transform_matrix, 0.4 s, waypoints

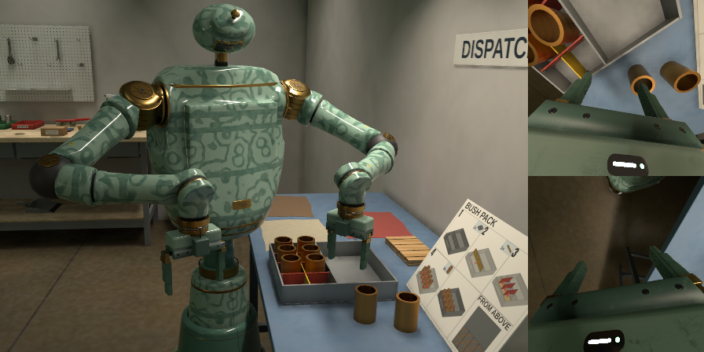R 352 -238 156, 0 0 -100, 0 100 0, 110. L 400 165 135, -1 0 -100, 95 30 -1, 82. Base. Camera 1225 -625 634, -82 53 -24, 54 84 1
right matrix: -1.000 0.000 0.003 0.352 0.000 1.000 -0.001 -0.238 -0.003 -0.001 -1.000 0.156; gripper: 0.110
left matrix: -0.304 0.953 -0.007 0.400 0.953 0.304 -0.003 0.165 -0.001 -0.007 -1.000 0.135; gripper: 0.082
base: 0.000 0.000 0.000

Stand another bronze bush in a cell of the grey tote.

right matrix: -1.000 0.000 0.003 0.352 0.000 1.000 -0.001 -0.239 -0.003 -0.001 -1.000 0.156
left matrix: -0.304 0.953 -0.004 0.465 0.953 0.304 -0.003 0.171 -0.002 -0.004 -1.000 0.115; gripper: 0.077
